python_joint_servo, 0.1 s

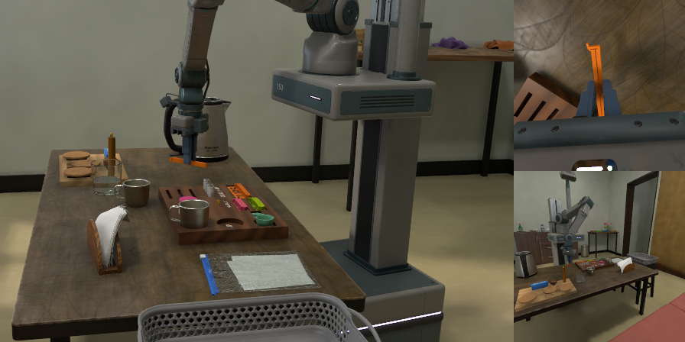R joints -21 68 -38 124 101 35 -44, 421 -93 82, 1 0 -100, -81 -59 -1, 10. Torso joints 439. Base. Camera 985 1555 512, -41 -88 -26, -91 41 4
arm.servo_j([-0.365, 1.184, -0.663, 2.167, 1.756, 0.616, -0.771])
arm.gripper.move(0.010)
torso.move(0.439)
base.move(0.000, 0.000, 0.000)

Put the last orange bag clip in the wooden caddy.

arm.servo_j([-0.484, 1.128, -0.713, 2.253, 1.750, 0.645, -1.162])
arm.gripper.move(0.008)
